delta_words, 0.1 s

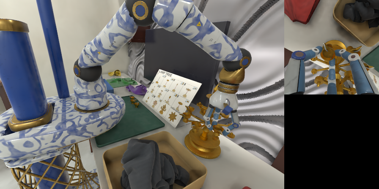R 297 296 409, -1 100 -1, -57 1 82, 29, tips 0 -36 147, 14 9 148, -13 9 147. Base. Camera 1255, 1 39 92, 100 -4 0

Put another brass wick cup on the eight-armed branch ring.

R right 1 down 8 away 1 tipaway 0 close 15t500520494i487489492m513487491 B500500500
